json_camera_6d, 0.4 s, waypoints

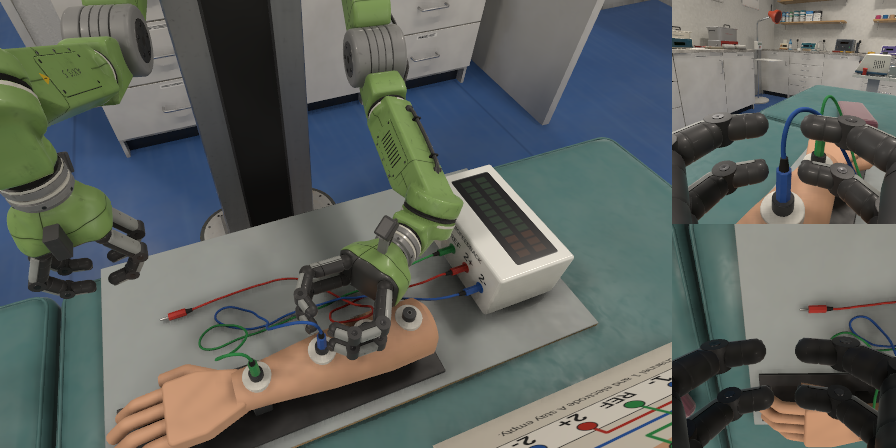R -290 65 538, 0 65 76, 93 -28 24, 18, tips 18 -19 130, 18 15 129, -18 15 129, -18 -15 129. L -21 125 489, -63 58 -52, -78 -49 40, 20, tips 18 18 130, 18 -18 131, -18 -18 131, -18 18 131. Base. Camera 612, 0 -65 -76
{"right": {"position": [-0.290, 0.065, 0.538], "rotation": [-0.369, -0.708, 0.603, 0.930, -0.280, 0.240], "gripper": 0.018, "thumb": [0.018, -0.019, 0.130], "index": [0.018, 0.015, 0.129], "middle": [-0.018, 0.015, 0.129], "ring": [-0.018, -0.015, 0.129]}, "left": {"position": [-0.021, 0.125, 0.489], "rotation": [0.025, -0.658, -0.753, -0.778, -0.485, 0.399], "gripper": 0.020, "thumb": [0.018, 0.018, 0.130], "index": [0.018, -0.018, 0.131], "middle": [-0.018, -0.018, 0.131], "ring": [-0.018, 0.018, 0.131]}, "base": [0.000, 0.000, 0.000]}

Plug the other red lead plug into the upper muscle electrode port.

{"right": {"position": [-0.276, 0.067, 0.555], "rotation": [0.081, -0.760, 0.645, 0.997, 0.062, -0.052], "gripper": 0.020, "thumb": [0.018, -0.018, 0.131], "index": [0.018, 0.018, 0.131], "middle": [-0.018, 0.018, 0.131], "ring": [-0.018, -0.018, 0.131]}, "left": {"position": [0.074, 0.030, 0.533], "rotation": [0.023, -0.662, -0.750, -0.774, -0.486, 0.406], "gripper": 0.020, "thumb": [0.018, 0.018, 0.131], "index": [0.018, -0.018, 0.131], "middle": [-0.018, -0.019, 0.131], "ring": [-0.018, 0.018, 0.131]}, "base": [0.000, 0.000, 0.000]}
